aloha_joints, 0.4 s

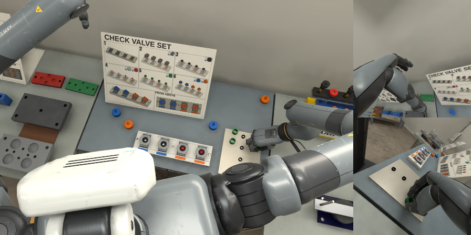R joints 28 100 -81 100 159 -38 -120, 286 -445 29, 0 0 -100, 30 95 0, 16, tips 17 29 124, 25 61 125, 6 61 125, -13 40 66. L joints 84 46 -50 100 62 -97 64, 624 47 506, 0 0 -100, -100 0 0, 96, tips 17 13 122, 29 -106 123, 6 -107 125, -18 -107 121. Torso joints 796. Camera 24 -73 1032, 41 -9 -91, -21 -98 0
[1.466, 0.799, -0.879, 1.752, 1.079, -1.691, 1.125, 1.00, 0.017, 0.013, 0.122, 0.029, -0.106, 0.123, 0.006, -0.107, 0.125, -0.018, -0.107, 0.121, 0.486, 1.746, -1.419, 1.748, 2.770, -0.667, -2.102, 0.17, 0.017, 0.029, 0.124, 0.025, 0.061, 0.125, 0.006, 0.061, 0.125, -0.013, 0.040, 0.066, 0.796]

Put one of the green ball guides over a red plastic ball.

[1.465, 0.801, -0.878, 1.753, 1.080, -1.691, 1.125, 1.00, 0.017, 0.013, 0.122, 0.029, -0.106, 0.123, 0.006, -0.107, 0.125, -0.018, -0.107, 0.121, 0.502, 1.809, -1.410, 1.830, 2.755, -0.651, -2.053, 0.01, 0.018, 0.040, 0.122, 0.025, 0.055, 0.124, 0.006, 0.059, 0.124, -0.013, 0.040, 0.062, 0.796]
